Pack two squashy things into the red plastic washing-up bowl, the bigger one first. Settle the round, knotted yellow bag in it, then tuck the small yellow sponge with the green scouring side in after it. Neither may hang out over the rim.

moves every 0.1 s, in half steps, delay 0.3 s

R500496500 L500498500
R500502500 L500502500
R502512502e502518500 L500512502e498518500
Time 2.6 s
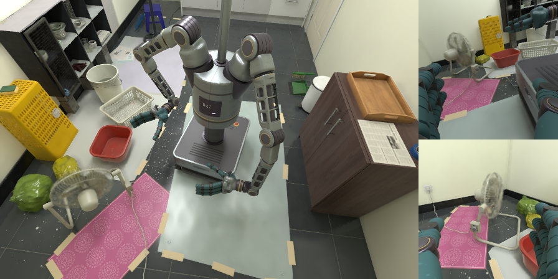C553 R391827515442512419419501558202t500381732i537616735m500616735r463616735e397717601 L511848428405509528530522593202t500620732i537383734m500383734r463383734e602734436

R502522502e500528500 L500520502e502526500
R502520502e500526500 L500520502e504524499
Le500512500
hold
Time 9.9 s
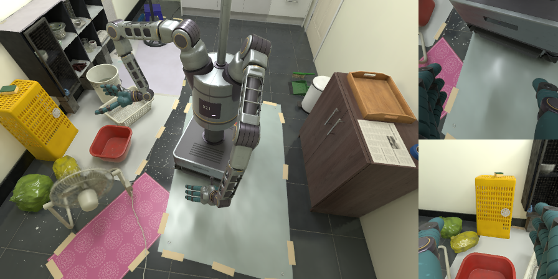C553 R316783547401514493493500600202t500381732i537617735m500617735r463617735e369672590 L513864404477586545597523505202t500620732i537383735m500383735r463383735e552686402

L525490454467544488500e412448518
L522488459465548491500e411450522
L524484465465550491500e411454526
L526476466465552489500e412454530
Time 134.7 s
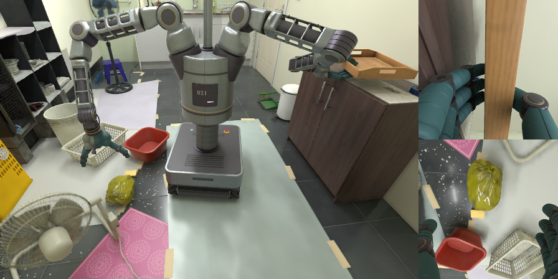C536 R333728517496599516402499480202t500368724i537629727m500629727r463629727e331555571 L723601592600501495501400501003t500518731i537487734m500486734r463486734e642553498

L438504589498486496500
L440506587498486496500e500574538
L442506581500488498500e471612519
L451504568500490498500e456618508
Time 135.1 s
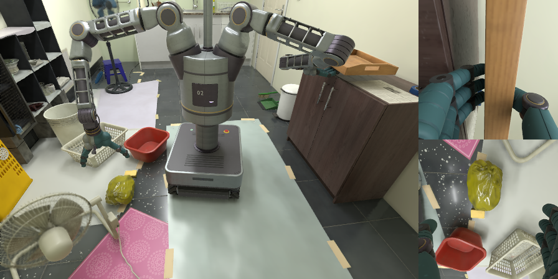C536 R333728517496599516402499480202t500368724i537629727m500629727r463629727e331555571 L710603612600503505502400503003t500518731i537487734m500486734r463486734e648560509

L461500554500490496500e467582510
L480498531e486536507
Le496508500
L502496500
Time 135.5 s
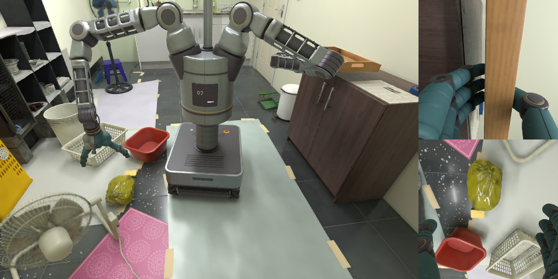C536 R333728517496599516402499480202t500368724i537629727m500629727r463629727e331555571 L697605629599505513504400504003t500518731i537487734m500486734r463486734e642582513

hold
Rt500502501i500498501m500498501r500498501
R502506502t500503502r500499500 L500498502
R504518502r500499501 L500502502
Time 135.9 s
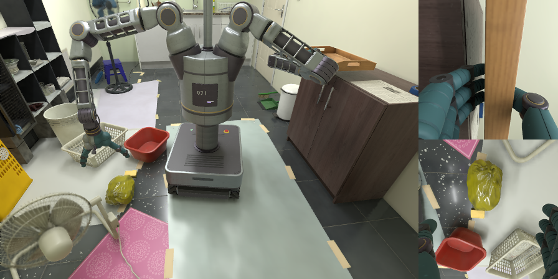C536 R333728517496599516402499480202t500368724i537629727m500629727r463629727e331555571 L697605631599504514504400504003t500518731i537487734m500486734r463486734e641583513

R506534506 L502508502
R506548508502498500500t500505502i500497501m500497501r500498501 L502512502502500494500t500484494i500514494
R508562508t500500499i500499501m500499501r500499501 L502518502
R510570506502498502500t500499499e519564487 L502520500e496508500
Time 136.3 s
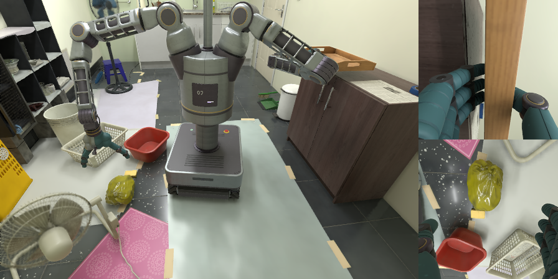C536 R334731517496599516402499480202t500370726i537628728m500627728r463628728e332558570 L697606631599504514504400504003t500518731i537487734m500486734r463486734e641583513

R509574512502498502500i500501500m500501500 L502522500502498496500e496506498
R511576513500496502500 L502522502e494508498
R510574510500496502500t500499500 L502524502e494510500
R510574510 L504522502502500500500t500488495i500511495m500509496r500511495e496508502
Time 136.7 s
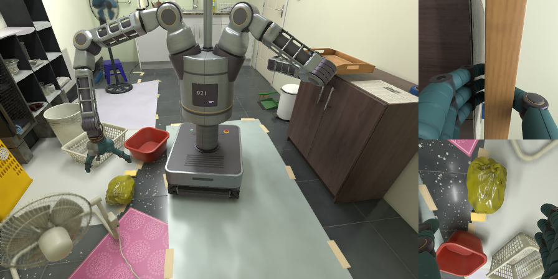C536 R336747519497598519402501479202t500371726i537627729m500627729r463627729e336571567 L697612631599503515503400502003t500518731i537487734m500486734r463486734e640585513

R510574510500498504500 L502520502502500502500t500496499i500504499m500503499r500504499
R509572512502498504500 L500512502t500501500i500499500m500499500r500499500
R508568508 L500504500t500502500i500499500m500499500r500499500
R504562504 Lt500502500i500499500m500499500r500499500
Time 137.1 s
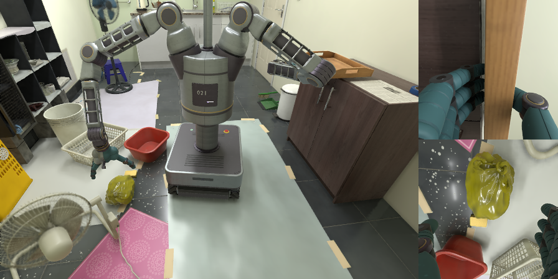C536 R337762521497598520403501477202t500370726i537627729m500627729r463627729e342585563 L698617631599504515504400501003t500518731i537487734m500486734r463485734e639587513

R502556504498498504500e532550494 Lt500503500i500499499m500499499r500499499
R502552504e532548496 Lt500506500i500495499m500496499r500496499
R502550502e534546492 Lt500511500i500489498m500489499r500489499
R500548500e537546488 Lt500516500i500487498m500486499r500487498
